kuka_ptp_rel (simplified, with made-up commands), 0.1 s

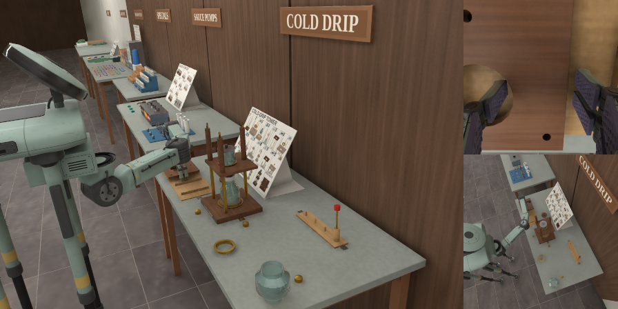R joints -21 92 -93 64 -91 87 85, 633 519 32, 7 0 -100, 0 -100 0, 74. Torso joints 600. Base. Camera 212 -1287 854, 34 86 -38, 92 -39 -7

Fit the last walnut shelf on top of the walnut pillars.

GRIP(48.2)
